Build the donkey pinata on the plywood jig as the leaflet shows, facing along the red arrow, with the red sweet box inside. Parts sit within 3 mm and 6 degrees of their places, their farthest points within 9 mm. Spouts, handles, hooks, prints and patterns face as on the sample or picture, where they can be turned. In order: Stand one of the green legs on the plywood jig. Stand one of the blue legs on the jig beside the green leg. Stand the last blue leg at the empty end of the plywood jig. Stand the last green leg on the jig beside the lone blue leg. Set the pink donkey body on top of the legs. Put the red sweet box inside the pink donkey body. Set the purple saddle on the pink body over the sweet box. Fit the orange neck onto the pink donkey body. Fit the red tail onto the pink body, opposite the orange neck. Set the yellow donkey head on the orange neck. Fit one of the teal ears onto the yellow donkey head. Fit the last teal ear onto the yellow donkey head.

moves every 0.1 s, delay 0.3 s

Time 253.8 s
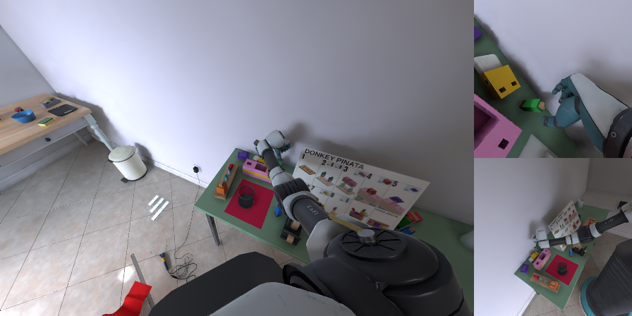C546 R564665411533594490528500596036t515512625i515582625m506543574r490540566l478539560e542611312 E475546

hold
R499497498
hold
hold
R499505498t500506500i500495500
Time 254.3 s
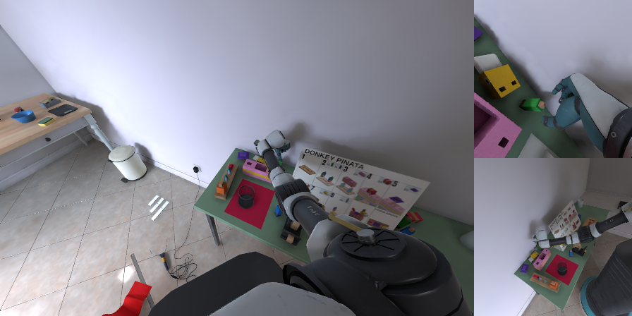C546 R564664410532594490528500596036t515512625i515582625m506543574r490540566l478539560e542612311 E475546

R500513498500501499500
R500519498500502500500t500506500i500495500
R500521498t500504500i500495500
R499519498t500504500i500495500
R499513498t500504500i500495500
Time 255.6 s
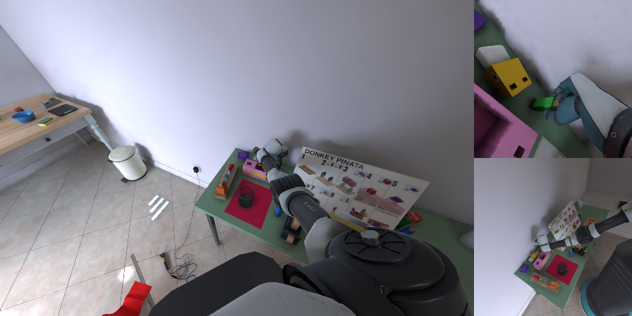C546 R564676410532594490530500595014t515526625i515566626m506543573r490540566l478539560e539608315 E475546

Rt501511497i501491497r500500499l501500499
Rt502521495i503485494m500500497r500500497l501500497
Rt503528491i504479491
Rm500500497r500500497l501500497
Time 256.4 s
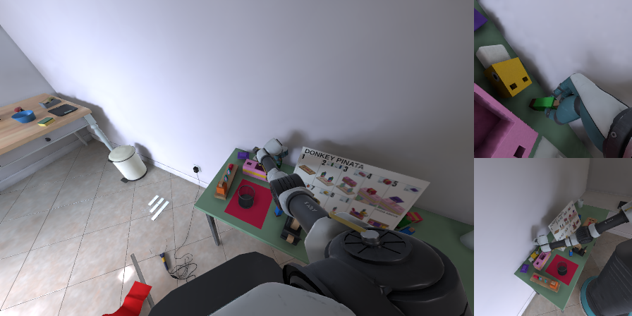C546 R564677410532594489530500595008t515529624i516562625m506544570r490540562l479539556e539608315 E475546

Rm500500497r500501497l500500498
R500496498m500500497l500501498
R500486498501499499500m500500497r500501498l500501498
R500474497501498499500m500501498r500501498
R498467492501495499500
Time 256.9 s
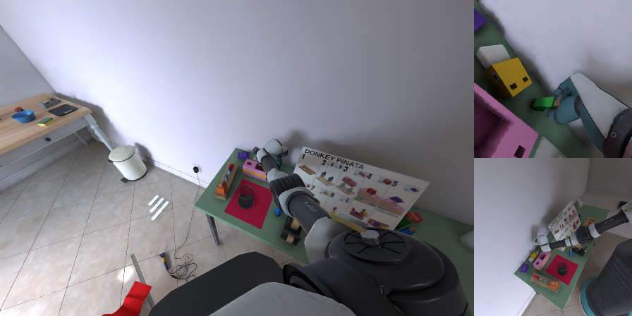C546 R564677410532594489530501595009t515529624i515562626m506544566r490540558l479540553e539609314 E475546

R496465487500493499500m500501499r499501499l500501499
R494466483500492499500t502513497i502488496r499502499
R492466478501490499500t502515496i502486495
R490468471501488499500t502518495i503483494
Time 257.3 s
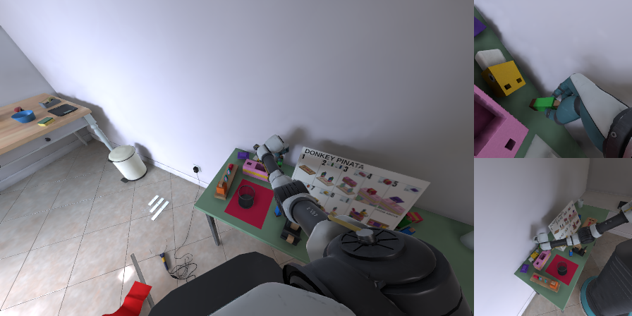C547 R563667408534594492525499597010t515529624i515562626m506545563r490541556l478541552e545616307 E475546

R488470465501487499500t502521494i503481493
R486471460501486499500t503523493i504479492
R485473456501485498500t502524492i504478491
R485473456501484498500
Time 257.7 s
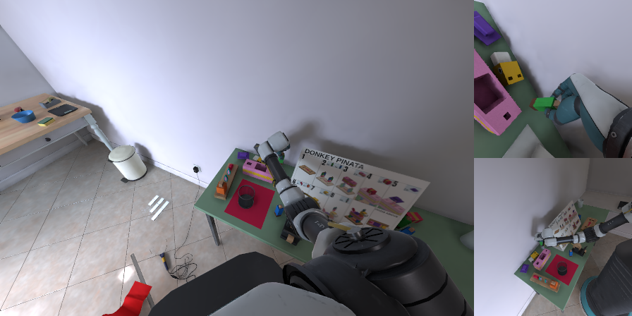C546 R560653398536593499509497600010t515529624i515562625m506545563r490543556l478541551e555623295 E475546

R485473455501485499500i503477491
R486473455501485499500t503523492
R486474457501486499500
R486475459501488500500
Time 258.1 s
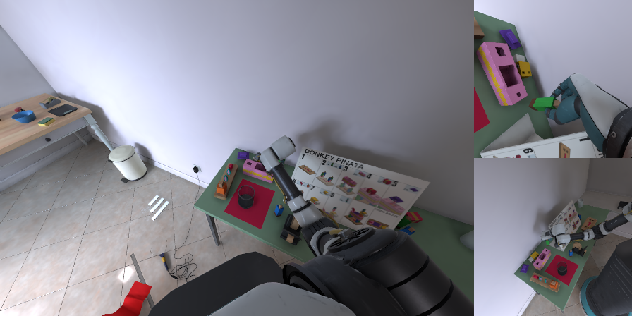C546 R554644383538592508489495599009t515529624i516562625m506545563r490543556l478541551e564626284 E475546

R487479465501491500500
R490484474500493500500
R493490486
Ri504478491
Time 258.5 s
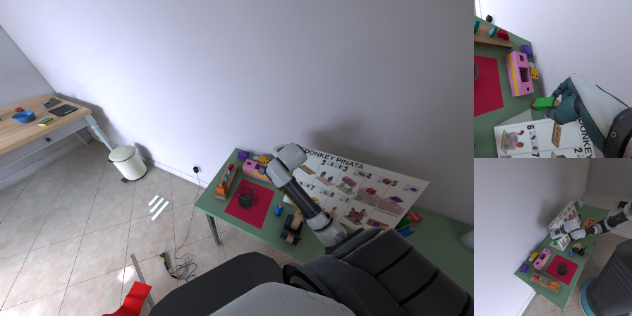C546 R548632363536591519468493594009t515529624i515562625m506545562r490543556l478541551e580623272 E475546

R498499501500500500500t502515496i503484495
R498499501t501510498i502489497
hold
Rt501511497
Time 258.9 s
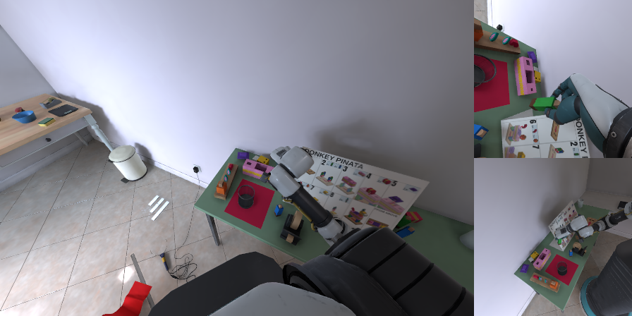C546 R546629358535591521463493593009t515530624i515562625m506545562r490543556l478541551e582622271 E475546

B499499499
B498497497
B495493495
B493490492
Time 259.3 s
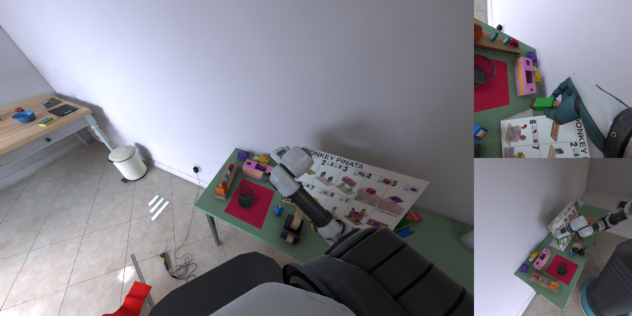C546 R546629358535591521463493593010t515528625i516562626m506545562r490543556l478541551e582622270 E475546

B490486489
B488483487
B486481485
B485479482
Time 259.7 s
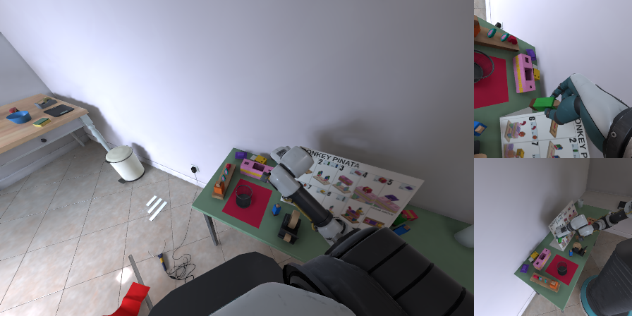C546 R547629358536591521463493593010t515529625i516562626m506545562r490543556l478541551e584622270 E475546

B483476480
B481473478
B479471477
B478470476
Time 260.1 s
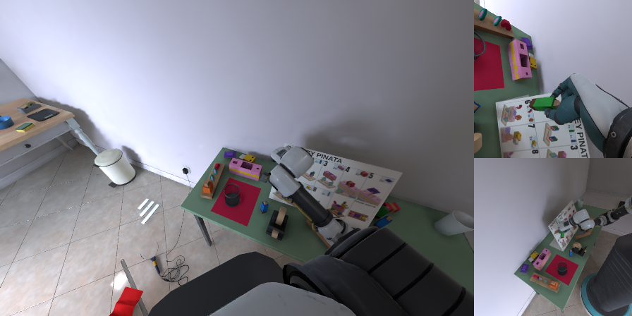C546 R547629358535591521463493593010t515529625i516562626m506545562r490543556l478541551e585622270 E475546

B476468474
B475467472
B475465471
B475465471
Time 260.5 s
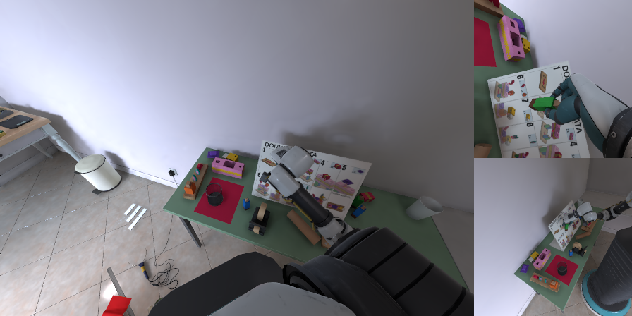C546 R547629358535591521463493593010t515529625i516562626m506545562r490543556l478541551e585622269 E475546

B473464471
B473464470
B473463470
B473464470
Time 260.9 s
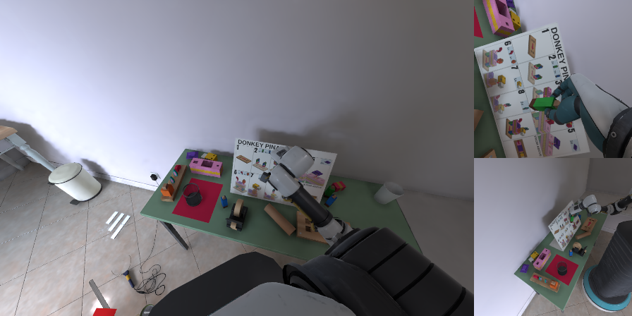C546 R546629358535591521463493593010t515529625i516562626m506545562r490543556l478541551e585622269 E475546

B474464471
B475466472
B475466472
B477468474
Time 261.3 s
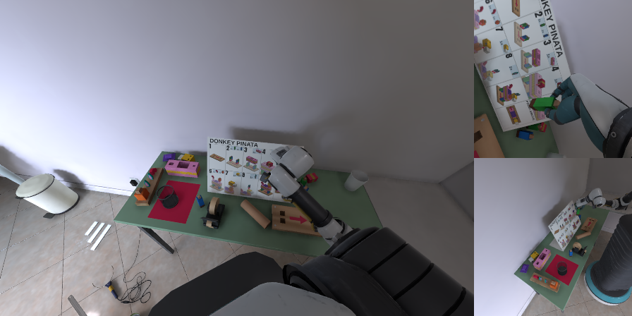C546 R546629358535591521463493593010t515529625i516562626m506545562r490543556l478541551e582622270 E475546

B478469475
B479472477
B481474478
B483476480
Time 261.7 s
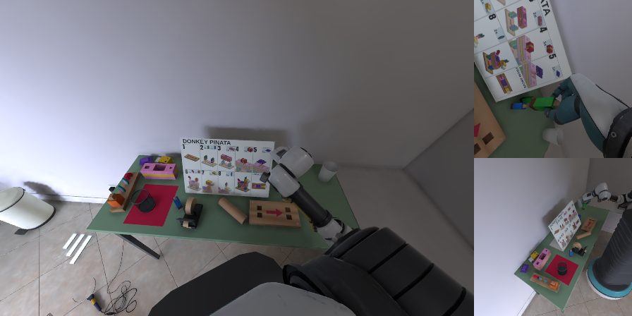C546 R546629358535591521463493593010t515529625i516562626m506545562r490543556l478541551e584622269 E475546

B485479483
B486481485
B488484487
B491487489
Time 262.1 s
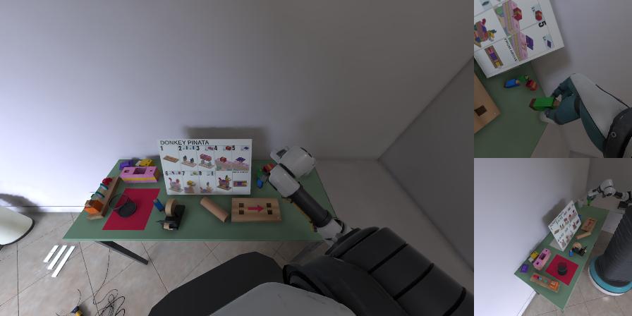C546 R546629358535591521463493593010t515529625i516562626m506545562r490543556l478541551e583622270 E475546

B493490492
B495493495
B498497497
hold
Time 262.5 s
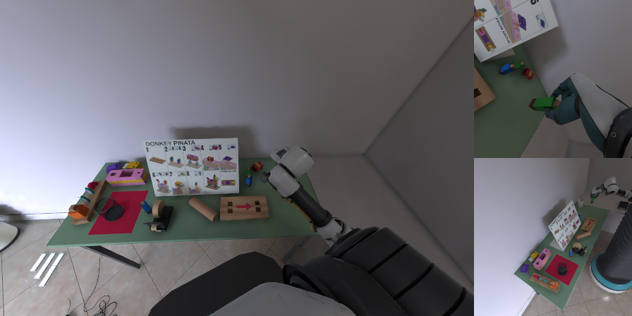C546 R546629358535591521463493593010t515529625i516562626m506545562r490543556l478541551e582622270 E475546

hold
hold
hold
hold
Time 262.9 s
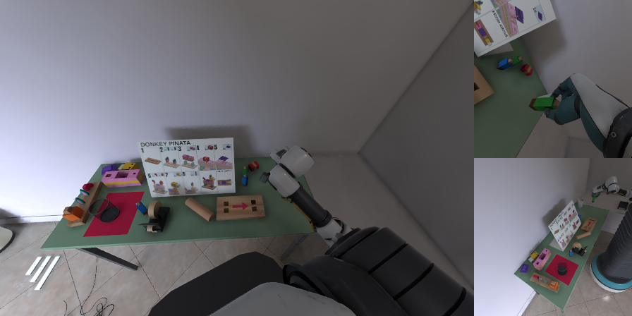C546 R546629358535591521463493593010t515529625i516562626m506545562r490543556l478541551e581622271 E475546

hold
hold
hold
R494505498501496500500
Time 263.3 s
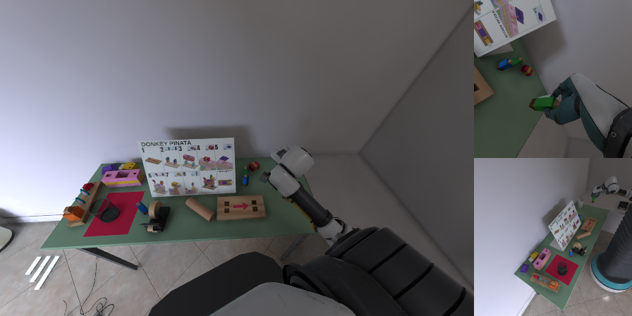C546 R546629358535591521463493593010t515529625i516562626m506545562r490543556l478541551e582622271 E475546

R490512495501491499500
R488517493502486499500
R487519492502482500500
R487519492502481500500t502512497i502487496
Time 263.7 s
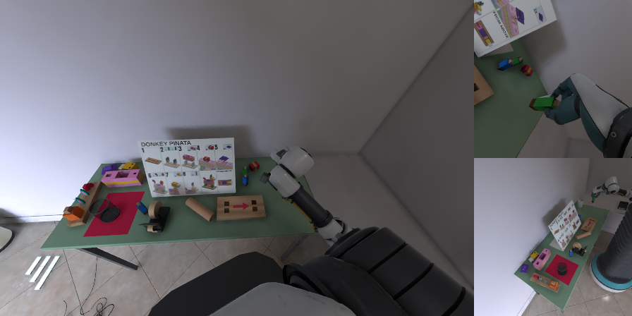C546 R545631358535591523460493591010t515529625i516562626m506545562r490543556l478541551e582623267 E475546

R487519492503481500500t502515496i502485495
R487518493503482500500t502517495i502483494
R488517493503482500500t502519494i503481493
R488516494502482501500t502517495i503483494
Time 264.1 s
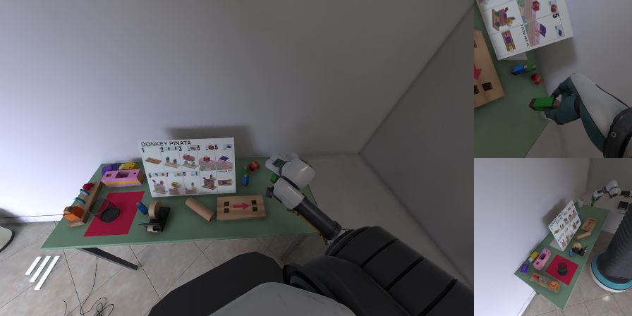C546 R541638355529590532440491580010t515529625i516562626m506545562r490543556l478541551e588619262 E475546

R489517494502481501500t502519494i503481493
R489517494502481501500t502516495i503483494
R489517494502481501500t502519494i503481493
R488517494502481501500t502516495i503483494
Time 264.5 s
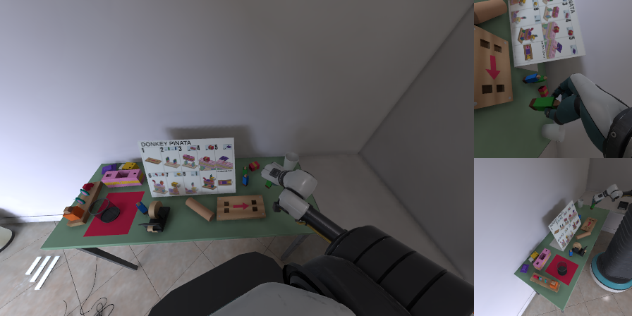C546 R535646352517588544419488558009t515529624i516562625m506545562r490543556l478541551e596613256 E475546

R489518494502481501500t502514496i502485495
R489518495502482501500t502516495i503483494
R490519495502482501500t502519495i503481493
R489521495502481502500t501521494i503479492
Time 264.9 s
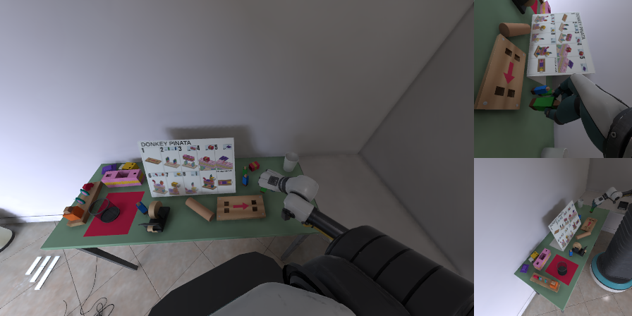C546 R530654350503587549407485532009t516529624i516562625m506545562r490543556l478541551e599610256 E475546

R489521495502483502500t502523492i504477490
R491519496501487501500
R493516496501491501500
R495509498t504523492i498477490
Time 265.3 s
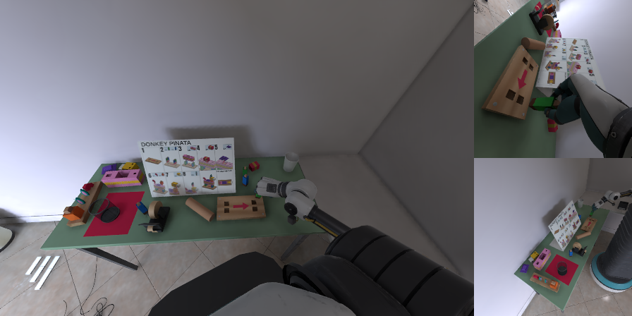C546 R527662348490585551402483509009t516529625i516562625m506545562r490543556l478541551e599610258 E475546

Rt506516496i496484494
Rt507510498i497489497
Ri502490497
Rt501512497i501490497
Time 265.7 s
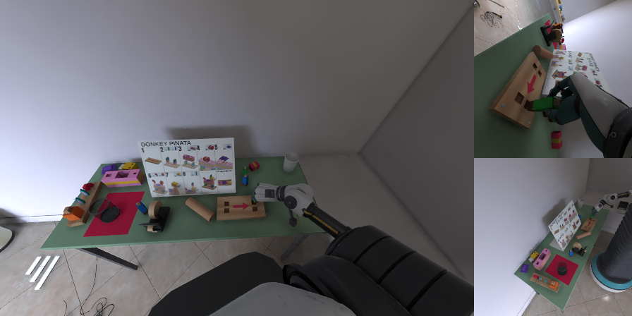C546 R524669346481584551402481495008t512530624i520561625m506545562r490543556l478541551e595614258 E475546

hold
R498499501
hold
R498499501
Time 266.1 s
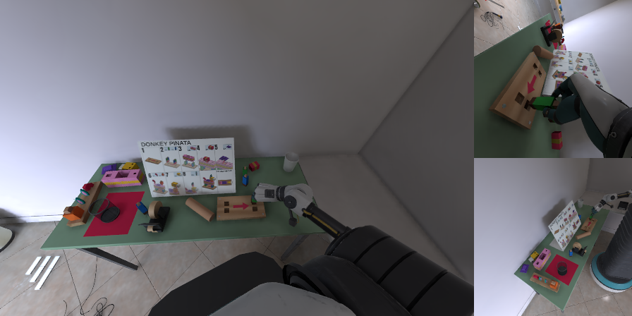C546 R524669346481584551402481495010t518528625i516562625m506545562r490543556l478541551e595614259 E475546

hold
hold
Rt499511497i502489496
R499500500500498499500
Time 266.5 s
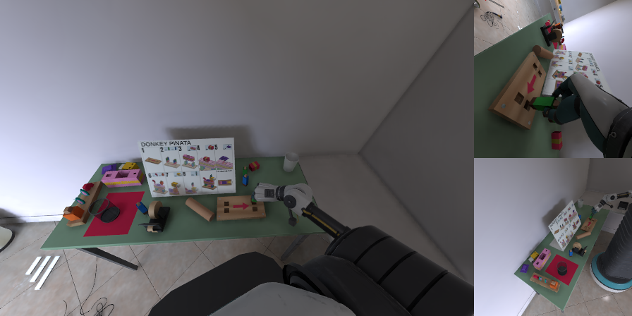C546 R523669347481584551402481495010t517529625i515562625m506545562r490543556l478541551e595614259 E475546

R500500499502496497500
R500500499503494496500
R499501498504494496500
R499501499503495497500
